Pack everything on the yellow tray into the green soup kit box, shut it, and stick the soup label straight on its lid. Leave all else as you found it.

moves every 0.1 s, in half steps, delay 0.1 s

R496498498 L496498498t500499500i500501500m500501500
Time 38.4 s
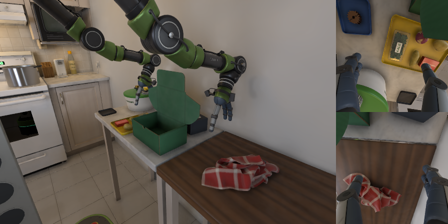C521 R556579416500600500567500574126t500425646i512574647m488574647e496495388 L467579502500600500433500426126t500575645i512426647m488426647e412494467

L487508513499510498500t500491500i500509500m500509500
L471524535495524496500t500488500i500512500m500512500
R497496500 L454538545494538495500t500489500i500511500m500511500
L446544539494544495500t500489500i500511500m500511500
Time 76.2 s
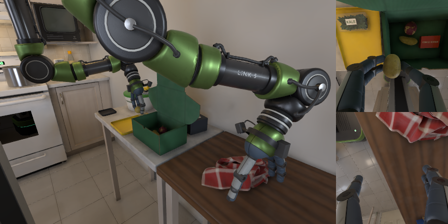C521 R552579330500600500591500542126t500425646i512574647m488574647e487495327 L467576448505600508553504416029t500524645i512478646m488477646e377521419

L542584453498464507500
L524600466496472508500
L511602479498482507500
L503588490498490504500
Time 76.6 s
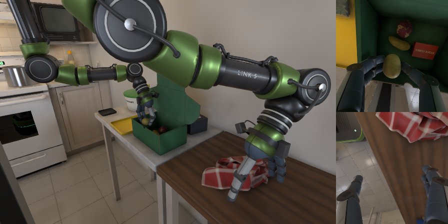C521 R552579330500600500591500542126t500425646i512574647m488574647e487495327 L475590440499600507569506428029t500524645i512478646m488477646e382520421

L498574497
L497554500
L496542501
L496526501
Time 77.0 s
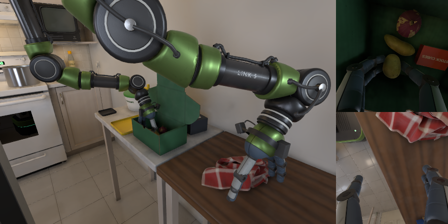C521 R552579330500600500591500542126t500425646i512574647m488574647e487495327 L475602439497600506571506430029t500524645i512478646m488477646e385520422

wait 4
Lt500496499i500504499m500504499
Lt500501500i500501500m500501500
Lt500502500i500498500m500498500
Lt500502500i500497500m500497500
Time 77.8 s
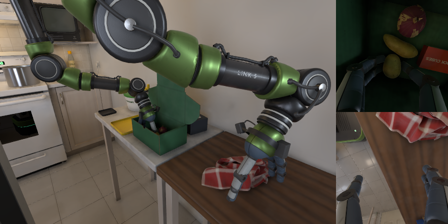C521 R552579330500600500591500542126t500425646i512574647m488574647e487495327 L475605440497600506571506430031t500526645i512478647m488477647e386520422

Lt500503500i500495500m500496500
Lt500508500i500491500m500492500
Lt500507500
Li500494500
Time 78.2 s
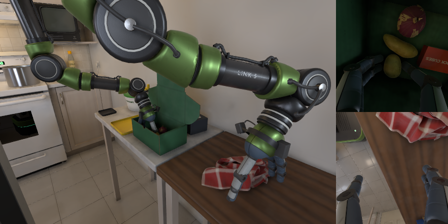C521 R552579330500600500591500542126t500425646i512574647m488574647e487495327 L475605440497600506571506430042t500531645i512471647m488471647e386520422

hold
hold
L498474501
L498432501499498498500
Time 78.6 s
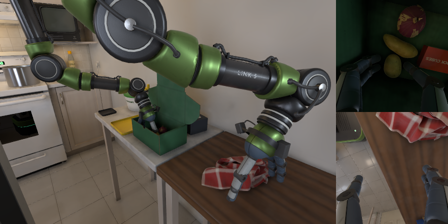C521 R552579330500600500591500542126t500425646i512574647m488574647e487495327 L475604440497600506571506430049t500534645i512467647m488467647e386520422

L498394504499490496500
L497378510500480490500
L492384519498470484500
L486402531495464484500
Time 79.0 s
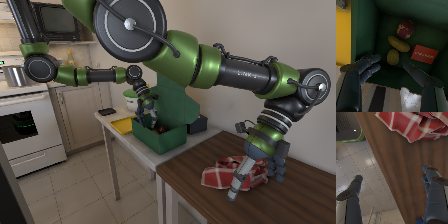C521 R552579330500600500591500542126t500425646i512574647m488574647e487495327 L475588440501600506576503435049t500534645i512467647m488467647e381520421

L478428540491460485500t500509501i500491500m500491500
L472452549487458487500t500512501i500488500m500488500
L465474552485458487500t500511500
L461488555483458488500
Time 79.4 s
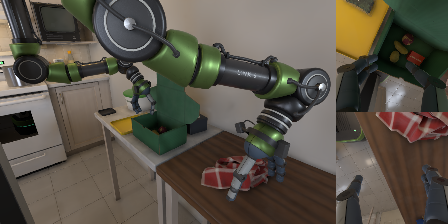C521 R552579330500600500591500542126t500425646i512574647m488574647e487495327 L472576447509600501589493455065t500542646i512459647m488459647e374521418

L458498557483460488500i500497500m500497500
L460506559483460491500
L460512559483460491500
L460516559481460492500
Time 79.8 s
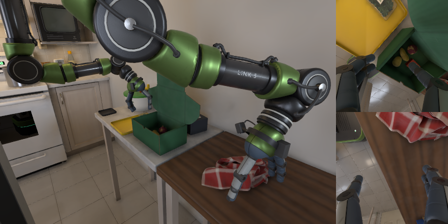C521 R552579330500600500591500542126t500425646i512574647m488574647e487495327 L466575457516598493596483479073t500546645i512455647m488455647e369520414

L460518559478460491500
L461518560478460491500
L462518562478462494500
L465518562478462494500
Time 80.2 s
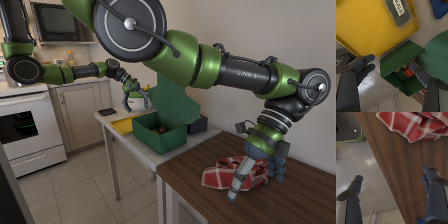C521 R552579330500600500591500542126t500425646i512574647m488574647e487495327 L459578467524596485597477505073t500546645i512455647m488455647e369520412

L472518562478462497500
L479520561476462498500
L492518562474462500500
L505516562474462500500
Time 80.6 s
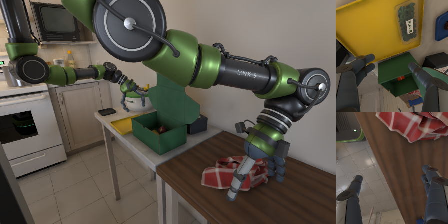C521 R552579330500600500591500542126t500425646i512574647m488574647e487495327 L455582478530593478593477530074t500546645i512455647m488455647e373520414

L519514561474464500500
L535512562473464501500
L545510561471466502500
L552508561471466502500
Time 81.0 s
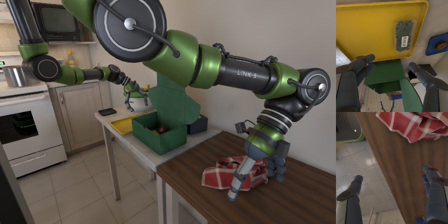C521 R552579330500600500591500542126t500425646i512574647m488574647e487495327 L459584488536588470584484552074t500546645i512455647m488455647e378521422

L545506549477472503500
L528504529487482503500
L511500511496492501500
hold
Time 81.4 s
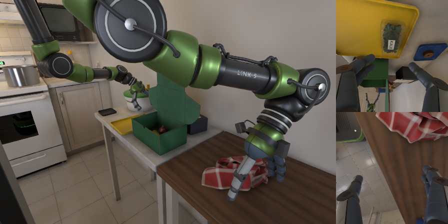C521 R552579330500600500591500542126t500425646i512574647m488574647e487495327 L467586496539585464575493566074t500546645i512455647m488455647e385519433

hold
hold
L497534500500498500500t500499500
L498566501t500496500i500503500m500503500
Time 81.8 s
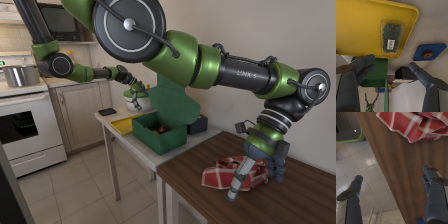C521 R552579330500600500591500542126t500425646i512574647m488574647e487495327 L467586496540585465575493566074t500546645i512455647m488455647e385519433

L498580501t500498500i500502500m500502500
L498568501t500496500i500503500m500503500
L497554500t500500501i500501500m500501500
L496544498t500500501
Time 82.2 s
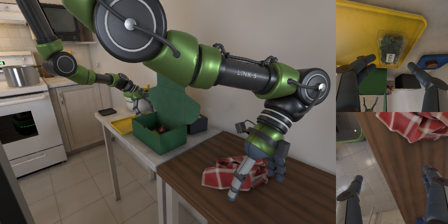C521 R552579330500600500591500542126t500425646i512574647m488574647e487495327 L467598496540584464574493567068t500543645i512457647m488457647e388518437

L496530498t500501500
hold
L499504498
Lt500496500i500504500m500504500
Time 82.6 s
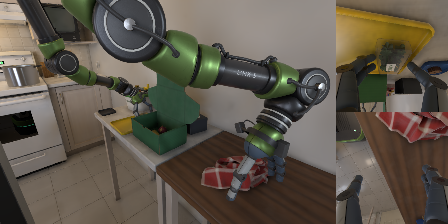C521 R552579330500600500591500542126t500425646i512574647m488574647e487495327 L467603496540585465574493567069t500543646i512458647m488458647e389517439

Lt500495500i500505500m500505500
Lt500495500m500505500
Lt500495500i500505500m500505500
Lt500495500i500505500m500505500
Lt500495500i500505500m500505500
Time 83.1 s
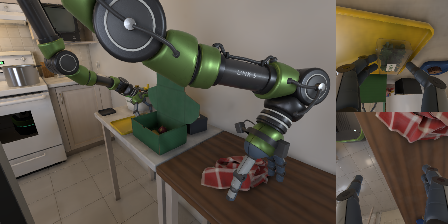C521 R552579330500600500591500542126t500425646i512574647m488574647e487495327 L467603496540585465574493567060t500539646i512462647m488462647e389517439

Lt500495500i500505500m500505500
Lt500500499i500505500m500501500
Lt500499500i500501500
Lt500495499i500502499m500503499
Lt500491499i500504499m500506499
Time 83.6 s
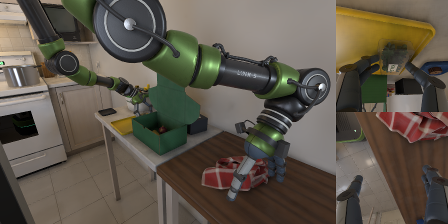C521 R552579330500600500591500542126t500425646i512574647m488574647e487495327 L467603496540585465574493567053t500536645i512465646m488466647e389517439

Lt500489498i500506499m500507498
Lt500491499m500507499
Li500507500m500508499
Li500507499
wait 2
R497494500500484500500t500508500i500492500m500492500 L494468495504502499500
R497492500500468500500t500512500i500488500m500488500 L487440490509506498500
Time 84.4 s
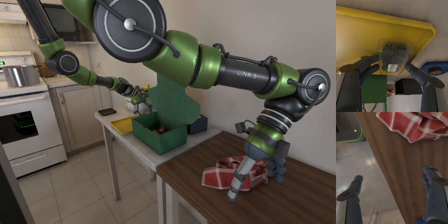C521 R552579330500600500591500543126t500425646i512574647m488574647e487495327 L467603496540585465574493567052t500535645i512466646m488466647e389517439

R496490498500458500500t500511500i500489500m500489500 L480432480519514495500
R496490498500454500500t500510499i500490499m500490499 L476446473528522494500
R496488498500454500500t500511500i500489500m500489500 L476464468535526493500
R497490500500452500500t500511500i500489500m500489500 L478474469538528494500
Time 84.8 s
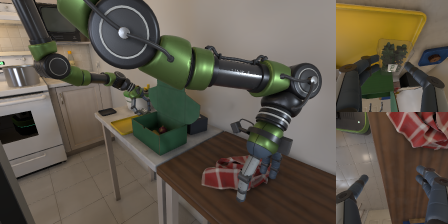C521 R552578330500600500578500563103t500439646i512559647m488559647e484497328 L464593493539588472579484559052t500535645i512466646m488466647e384520431

R498488501500452500500t500512500i500488500m500488500 L478480469538528494500
R497490502500454500500t500511500i500489500m500489500 L478482469536528495500
R496488505500454500500t500511500i500489500m500489500 L478482469535528493500
R495488509500454500500t500511500i500488500m500488500 L477482467535528493500
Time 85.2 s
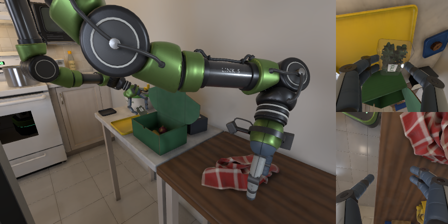C521 R552576330499600500557500582076t500453646i512546647m488546647e480501329 L460590488538591486587470539052t500535645i512466646m488466647e377521421

R493486520502452499500t500512500i500488500m500488500 L477482467537528492500
R492486532503454500500t500512500i500488500m500488500 L477484467538528494500
R489484544504454502500t500512500i500488500m500488500 L478484469538530494500
R486482551505454504500t500508498i500494499m500494499 L478484469538530494500
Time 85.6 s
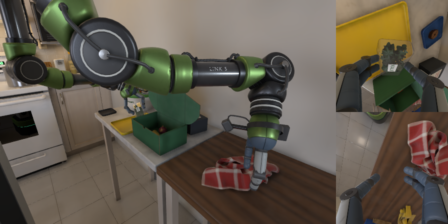C521 R551574334499600501532499595049t500467646i512532647m488532647e475504330 L456587483541591500590460516052t500535645i512466646m488466647e371520412

R484480555507454502500t500503500i500497500m500497500 L478482469537528492500
R484480555507454502500t500507499i500495499m500495499 L478484471536530495500
R483480556508454501500t500515496i500488497m500488497 L483488478537544499500
R483478556508454501500t500504499i500496499m500496499 L491494489539562505500
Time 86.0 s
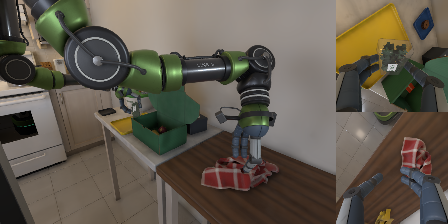C521 R549571344496600504505496600035t500474645i512526646m488526646e470507333 L453584478545589512589456491052t500535645i512466646m488466647e366519404

R484480558508454501500t500496501i500502501m500502501 L498496497543582510500
R485480557508454501500 L498500501549596515500
R487480558508454501500 L498500501555608516500
R484480555508454501500 L497500500559614518500
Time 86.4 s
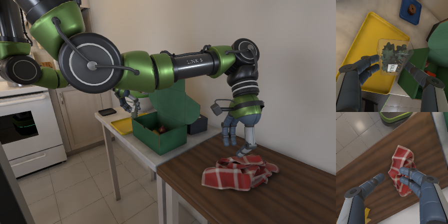C521 R546567354494600508478491597033t500474645i512525647m488525647e466509335 L453584477546588514574471440052t500535645i512466646m488466647e369520407

R483480556510454500500 L497498500559616518500
R481478555510454500500 L497498500560616519500
R483478556509454498500 L499498498560616519500
R484480555509454498500 L499498498560618519500
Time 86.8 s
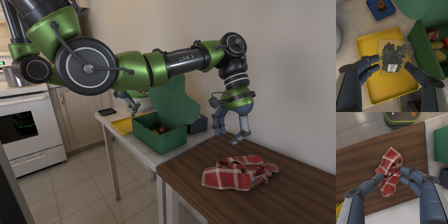C521 R544564364491599511452486587035t500473645i512525647m488525647e462510336 L453584477546587515518507402052t500535645i512466646m488466647e374521416

R484480555512454499500 L499498498560618519500
R484480555512456499500 L499496498560618519500
R484478555512456499500 L499496498560616519500
R484478555512456496500 L499498498560616519500
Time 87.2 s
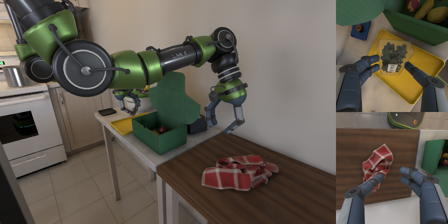C521 R541561374488598514430482570035t500473645i512525647m488525647e459511338 L453584477547587514450539422052t500535645i512466646m488466647e377521420

R484480555512454496500 L499498498559614518500
R484480555512454496500 L499498498556610517500
R484480555512454496500 L498498497552598515500
R483478556512456496500 L501496494547584515500
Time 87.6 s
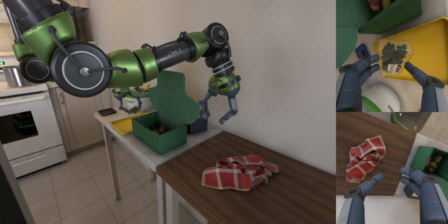C521 R539557383486598517414480547035t500473645i512525647m488525647e458512339 L453584477547588512413548486052t500535645i512466646m488466647e375521418

R483480556515456496500 L516478468539564515500
R484480555515456496500 L533458442535548516500
R484480555514456495500 L549446419534536514500
R484478555514456495500 L555444410532532516500
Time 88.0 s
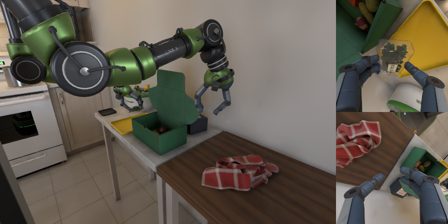C521 R536554393484597520404479521035t500473645i512525647m488525647e457512340 L456580471544589516412538530052t500535645i512466646m488466647e371520416

R484478555514456495500 L562454407532530516500
R484478555515456493500 L569464406532530516500
R484480555515456493500 L578484405532530516500
R484480555515456493500 L587500403529532515500
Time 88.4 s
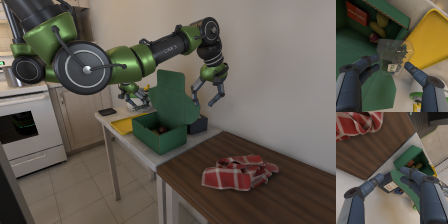C521 R534551403481596523402482494035t500473645i512525647m488525647e457511342 L467572456539588526417521552052t500535645i512466646m488466647e374521418

R485480557517456492500 L594516402529530515500
R485480552515458493500 L596526406528530514500
R490486536511470494500 L591540412525526513500
R493492518 L581552422523524513500
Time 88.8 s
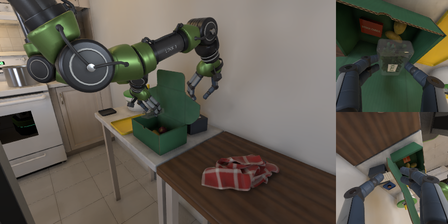C521 R531548413479594526406488467035t500473645i512525647m488525647e457511343 L483575440536586535427503568052t500535645i512466646m488466647e388520418

L557566443516518508500
L533576467
L509578485
L499574496500502500500
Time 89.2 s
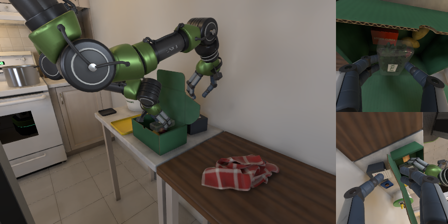C521 R531547414479594526408489463035t500473645i512525647m488525647e457510344 L493587431535584540433492574052t500535645i512466646m488466647e403516413

L497560500
L496548501
L498528501
hold
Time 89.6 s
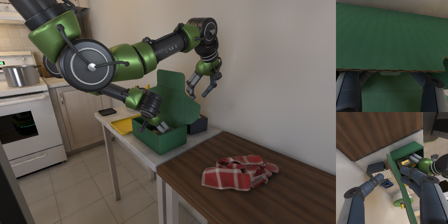C521 R531547414479594526408489464035t500473645i512525647m488525647e457510344 L493597431536584540434492575052t500535645i512466646m488466647e408515412

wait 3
L497498500
R497498500
R496496501
hold
